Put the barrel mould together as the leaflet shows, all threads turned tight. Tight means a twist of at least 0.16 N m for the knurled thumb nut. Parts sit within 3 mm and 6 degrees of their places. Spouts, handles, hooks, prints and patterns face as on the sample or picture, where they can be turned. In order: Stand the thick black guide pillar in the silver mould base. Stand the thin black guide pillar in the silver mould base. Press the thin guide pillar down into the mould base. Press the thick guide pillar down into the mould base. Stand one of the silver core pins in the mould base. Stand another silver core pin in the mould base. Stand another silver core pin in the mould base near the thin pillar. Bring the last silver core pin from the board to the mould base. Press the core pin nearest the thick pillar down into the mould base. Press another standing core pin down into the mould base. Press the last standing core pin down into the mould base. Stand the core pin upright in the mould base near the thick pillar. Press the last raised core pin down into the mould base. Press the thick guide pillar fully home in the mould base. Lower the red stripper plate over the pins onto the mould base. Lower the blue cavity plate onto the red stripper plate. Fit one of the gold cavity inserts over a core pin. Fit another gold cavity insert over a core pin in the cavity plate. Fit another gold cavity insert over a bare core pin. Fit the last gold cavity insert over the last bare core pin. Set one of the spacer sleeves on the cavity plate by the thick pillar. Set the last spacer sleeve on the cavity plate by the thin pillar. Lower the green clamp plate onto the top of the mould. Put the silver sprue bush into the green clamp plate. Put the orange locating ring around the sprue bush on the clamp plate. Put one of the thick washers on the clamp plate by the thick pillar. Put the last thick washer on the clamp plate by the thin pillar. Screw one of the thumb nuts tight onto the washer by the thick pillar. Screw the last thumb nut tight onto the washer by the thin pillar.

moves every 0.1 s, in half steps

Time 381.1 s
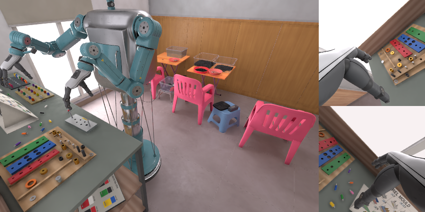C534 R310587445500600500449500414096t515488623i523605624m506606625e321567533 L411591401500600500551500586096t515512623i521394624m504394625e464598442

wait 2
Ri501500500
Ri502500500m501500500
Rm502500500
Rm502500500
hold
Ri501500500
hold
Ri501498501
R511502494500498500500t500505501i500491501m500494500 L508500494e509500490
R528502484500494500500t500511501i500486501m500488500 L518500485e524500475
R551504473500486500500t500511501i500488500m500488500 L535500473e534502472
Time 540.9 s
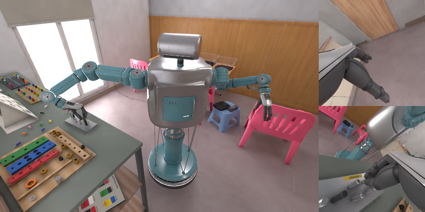C534 R375655451517598498597483517000t515539624i524551626m506555625e395588482 L664656457500600500497500600096t515512623i521394624m504394625e618635524

R502498499500500497500
R502498499498500494500
R503500497498500494500
R504502499498500494500
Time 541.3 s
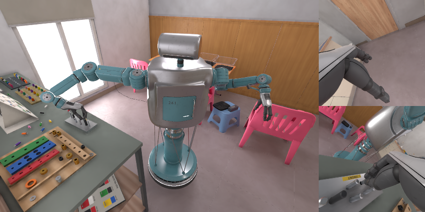C534 R375654450520598497597481517000t515539624i524551626m506555625e395589481 L664656457500600500497500600096t515512623i521394624m504394625e618635524

R503506500
R500510500
R499514498
R499520498
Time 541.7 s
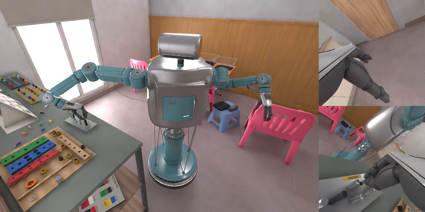C534 R375655450522597496596479517000t515539624i524550625m506555624e395589480 L664656457500600500497500600096t515512623i521394624m504394625e618635524

hold
hold
hold
R500510500
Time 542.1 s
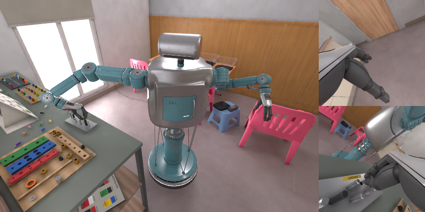C534 R375655450522597496596479517000t515539624i524550625m506555624e395590480 L664656457500600500497500600096t515512623i521394624m504394625e618635524

R500504500
R500498500
R499492498501500502500
R496490501508500509500
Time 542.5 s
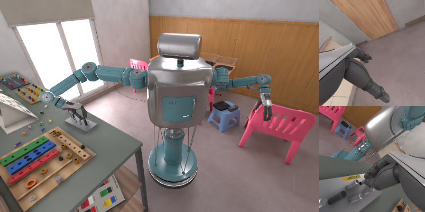C534 R375654450521598497596480517000t515539624i524551625m506555625e395589481 L664656457500600500497500600096t515512623i521394624m504394625e618635524

R493492501513500515500
R496496501507500512500
R497500500
R498500501
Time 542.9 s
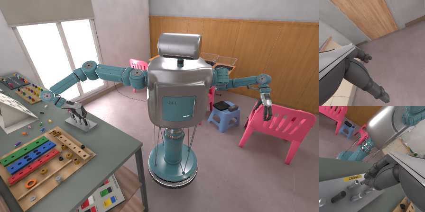C534 R374653451514599502598486516000t515539624i524551625m506555625e395587482 L664656457500600500497500600096t515512623i521394624m504394625e618635524

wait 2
R503502500
R503502500503498500500
R504502499
R503502497
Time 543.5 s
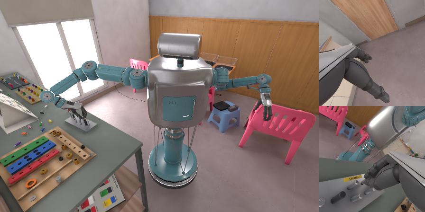C534 R374653451514599503597486517000t515539624i524551625m506555625e395587482 L664656457500600500497500600096t515512623i521394624m504394625e618635524

R502506499
R500510500
R500514500
R500514500
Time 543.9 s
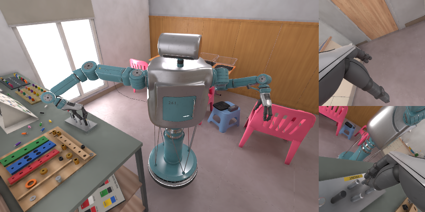C534 R375655450514599503597486517000t515539624i524551625m506555625e395588482 L664656457500600500497500600096t515512623i521394624m504394625e618635524

R500512500
hold
hold
R500504500t500506498i499497499m500497499
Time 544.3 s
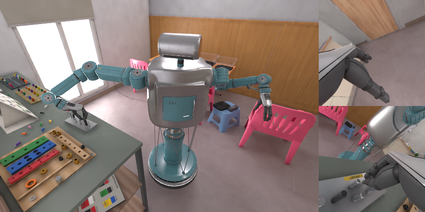C534 R375655451514599503598486517000t515539624i524550625m506555624e395588481 L664656457500600500497500600096t515512623i521394624m504394625e618635524

R500500500t500502500i500499500m500499500
R500498500t500499500i500501500m500501500
R500496500t500499500i500501500m500501500
R500482500500504500500t500498500i500503500m500502500
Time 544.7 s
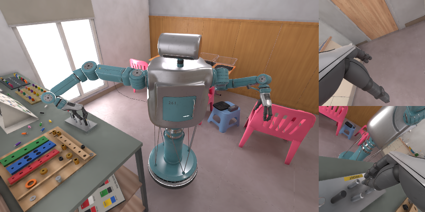C534 R375655450514599503598486517001t515538624i524552626m506556625e395588482 L664656457500600500497500600096t515512623i521394624m504394625e618635524

R500466500500508500500t500497500m500502500
R498466501500520497500t500494500i500508500m500506499
R497478500500530497500t500496500i500512500m500506500
R496486498500536497500i500511499m500506500
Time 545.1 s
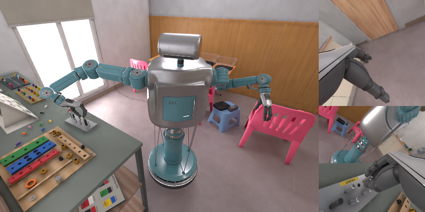C534 R374649450515599501599485504012t515533624i525559626m506562625e396586484 L664656457500600500497500600096t515512623i521394624m504394625e618635524

R494486499500538497500t500499500i499508498m500504500
R493488498500540497500i498503498
R493490498499540498500
R493490498497538497500i498498500m501500501
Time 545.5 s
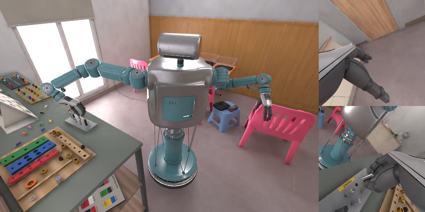C534 R373647450517599498596483479018t515533624i524567624m506565625e398586489 L664656457500600500497500600096t515512623i521394624m504394625e618635524

R493490498497538497500i499497501
R493492498500538497500i499496501
R493492498500538497500i499495500
R493490498497538497500i499495500m501500500e517506536
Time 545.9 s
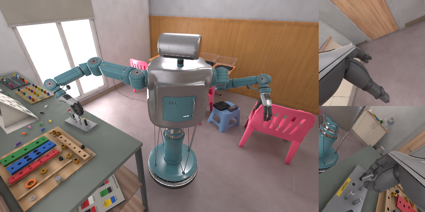C534 R372645449517598491584481450017t515532624i523565625m506564625e400585494 L664656457500600500497500600096t515512623i521394624m504394625e618635524

R493490498496538498500i499495499e517524543
R493492498497536500500i499495499e517532543
R492492496499538498500m500500501e520532540
R490492498497538497500i500496500e522520536
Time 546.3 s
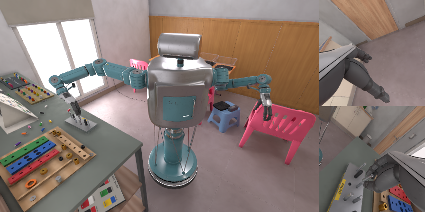C534 R370643448515598485567479429015t515532624i523562625m507563625e404591503 L664656457500600500497500600096t515512623i521394624m504394625e618635524

R490492498496538498500e526518538
R492492496497538500500e526520538
R492494496497538500500
R492498496497538500500
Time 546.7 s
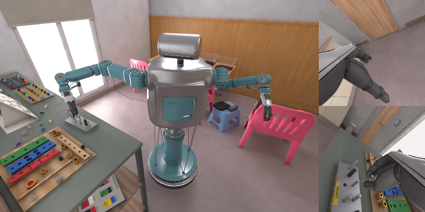C534 R368641447511597479544477413014t515532624i523558625m506564626e409594511 L664656457500600500497500600096t515512623i521394624m504394625e618635524

R492504496497534500500i500501500
R494504499499522498500i500502500
Rm501499499
R500500500i500503500
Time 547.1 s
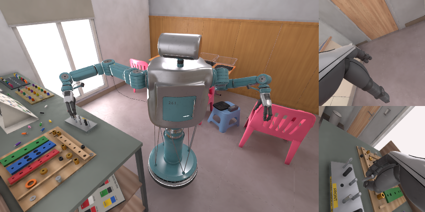C534 R367642447508597477529476407014t515532624i523559625m506564626e413594515 L664656457500600500497500600096t515512623i521394624m504394625e618635524

Rm500498499
Ri500503500m500498499
hold
Ri500502501m500498499
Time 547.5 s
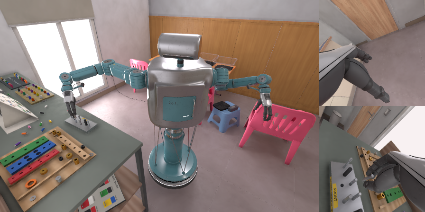C534 R367642447508597477529476407015t515532624i524561625m507564625e413594515 L664656457500600500497500600096t515512623i521394624m504394625e618635524

Ri500502501
hold
hold
Ri500499500
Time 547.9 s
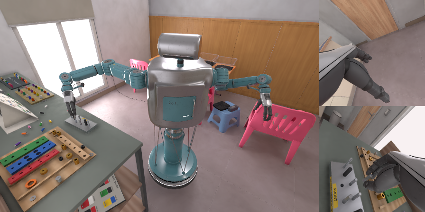C534 R367642447508597477529476407015t515532624i524563626m507562625e413594515 L664656457500600500497500600096t515512623i521394624m504394625e618635524

R500498500
R503492500501498502500
R505486503503494503500i500499499
R515496511505486506500
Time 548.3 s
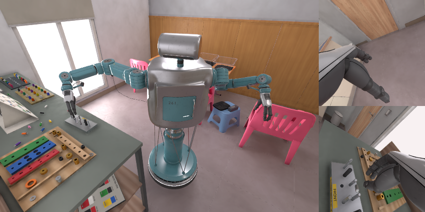C534 R367640447507597478531477408015t515532624i524562626m507562625e413593515 L664656457500600500497500600096t515512623i521394624m504394625e618635524

R524514516509482508500i500499500m500499501
R527528519510478509500
R525534518512476511500
R520540515510476512500
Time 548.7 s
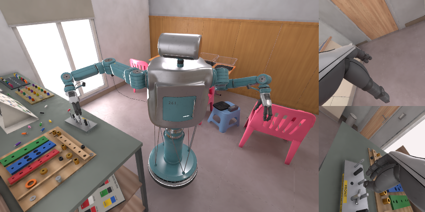C534 R372645451503599486546486412014t515532624i524561626m507561626e414593516 L664656457500600500497500600096t515512623i521394624m504394625e618635524

R516540510509480511500
R511534507506486508500
R504526502504492505500
R502516499501496502500
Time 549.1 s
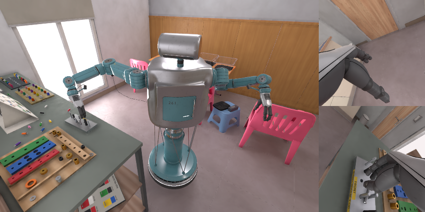C534 R374652453498600491556493418014t515532624i524561626m507561626e414594516 L664656457500600500497500600096t515512623i521394624m504394625e618635524

hold
hold
hold
R499482498497506497500
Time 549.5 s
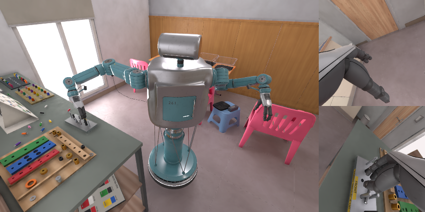C534 R374653453498600491557493418014t515532624i524561626m507561626e414594516 L664656457500600500497500600096t515512623i521394624m504394625e618635524

R496466495495512494500
R494456487492518491500
R492456478490522488500
R488460471488526486500
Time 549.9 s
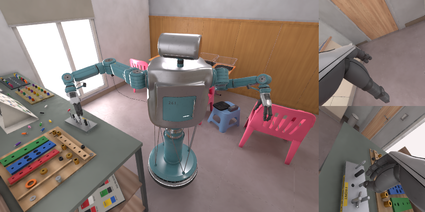C534 R374645450503599486546486412014t515532624i524561626m507561626e415593517 L664656457500600500497500600096t515512623i521394624m504394625e618635524

R489466468488526489500e500494500
R490486472490522491500
R492504478492516494500
R495508488495508497500
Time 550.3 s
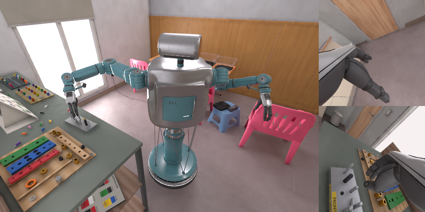C534 R371641443508597477529476407014t515532624i524561626m507561626e414593516 L664656457500600500497500600096t515512623i521394624m504394625e618635524

R499504496
hold
hold
Rt504501500i501505501m500501500
Rt527513497i502521502m500515504
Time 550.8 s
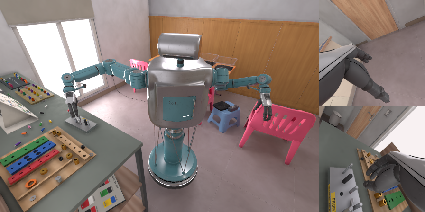C534 R371642443508597476529475408015t517533624i524563626m507562626e414594516 L664656457500600500497500600096t515512623i521394624m504394625e618635524

Rt545531484i503554492m500548503
Rt546547469i503568479m499575489
Rt523555457i500558473m498569479
Rt500546461i500534477m498543478
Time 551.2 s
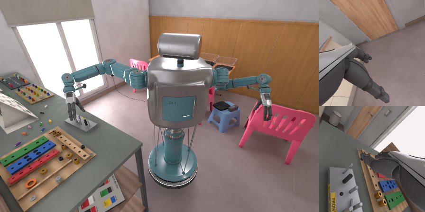C534 R371642443507597476529475408037t569583591i527634607m506638616e414594516 L664656457500600500497500600096t515512623i521394624m504394625e618635524

Rt488529476i499514487m498518486
Rt493511490i499501499m499505495
Rt496496504i493478518m499479513
Rt494479512i490445529m499432515
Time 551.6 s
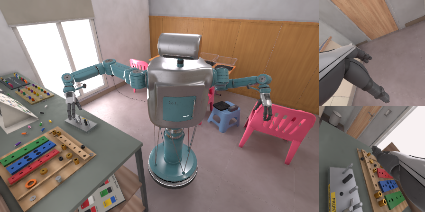C534 R371642443507597476529475408019t558600578i523631609m504637616e414594516 L664656457500600500497500600096t515512623i521394624m504394625e618635524

Rt484465513i492419523m501403484
Rt472455504i496431510m502420456
Rt471460495i500458499
Rt479475494i501485498
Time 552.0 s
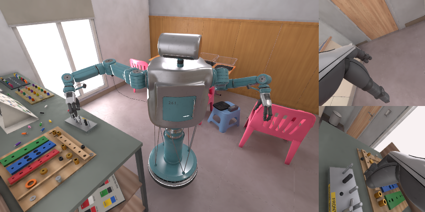C534 R371642443507597476529475408000t530553585i517555627m506544581e414594516 L664656457500600500497500600096t515512623i521394624m504394625e618635524

Rt489489495i500497499m501498493
Rt495495498i500498499m500500495
R501504502t497497498i500495499m500500496
R501510504t498497499
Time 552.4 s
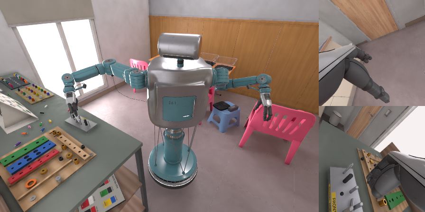C534 R372642443508597476529475408000t522545581i517551625m506544575e414594516 L664656457500600500497500600096t515512623i521394624m504394625e618635524

R499520506i501496499
R499534506498502501500
R501540504i500499500
R501534502
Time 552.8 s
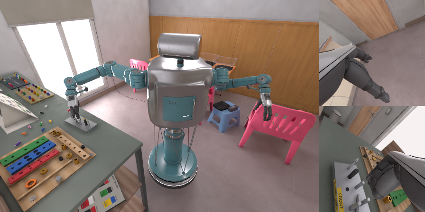C534 R372649444507597476528475408000t521544580i517548625m506544574e415598517 L664656457500600500497500600096t515512623i521394624m504394625e618635524

R500522500
R498516501
R500516503
R500522503
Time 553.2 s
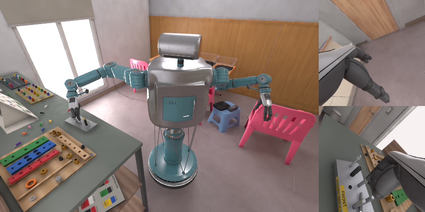C534 R372652444507597475528474408000t521544580i517548625m506544574e415600517 L664656457500600500497500600096t515512623i521394624m504394625e618635524

R500532503
R497538503
R498534504
hold
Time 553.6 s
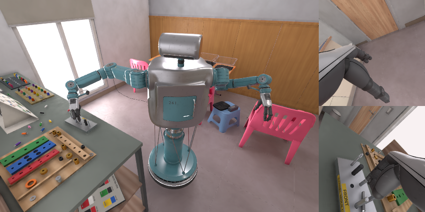C534 R372654444507596474528473408000t521544580i517548625m506544574e415602517 L664656458500600500497500600096t515512623i521394624m504394625e618635524

hold
R498522504
R500516503i500499500
R498508501
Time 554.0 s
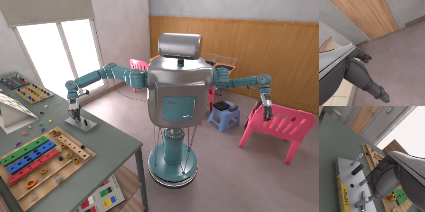C534 R371654444507597475528474408000t521544580i517549625m506544574e415601517 L664656457500600500497500600096t515512623i521394624m504394625e618635524

R500500500
R500496500502500499500i500498499
R498492501
R491484505e495486497
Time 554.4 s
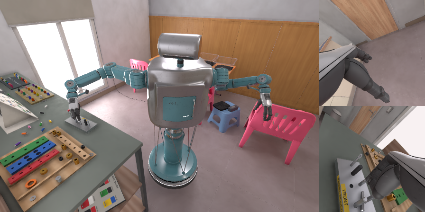C534 R371653445507597476528475407000t521544580i518545624m506544574e415600517 L664656457500600500497500600096t515512623i521394624m504394625e618635524

R481478511
R466480518
R457488523
R463502518
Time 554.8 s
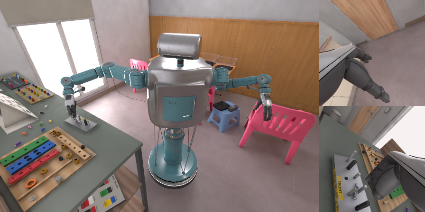C534 R364649449507597475528474407000t521544580i518545623m506544574e412599514 L664656457500600500497500600096t515512623i521394624m504394625e618635524

R478514511
R491518505
R498516504
R498518504
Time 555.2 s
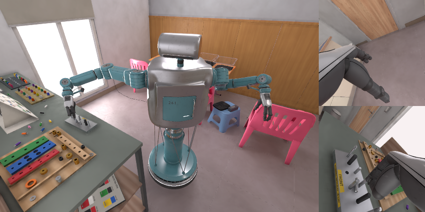C534 R362652450507597475528474408000t521544580i518545623m506544574e411601512 L664656457500600500497500600096t515512623i521394624m504394625e618635524

R499526506
R499532506i499505502
R499532506i499506502
R499530506i499504501
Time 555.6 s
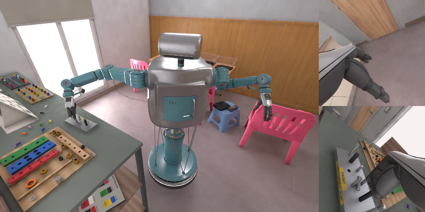C534 R362654450507596474528473408000t521544580i517547624m506544574e411602512 L664656458500600500497500600096t515512623i521394624m504394625e618635524

Ri499504501
hold
hold
R498522504
R498516501i499505502
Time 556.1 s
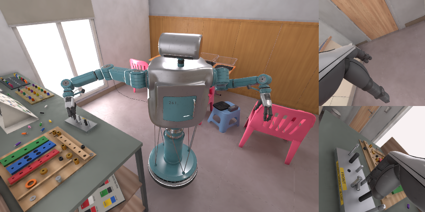C534 R362654450507596475528474408000t521544580i517547624m506544574e411602512 L664656457500600500497500600096t515512623i521394624m504394625e618635524

R500508500i499505502
R500500500
R500496497
R502494499
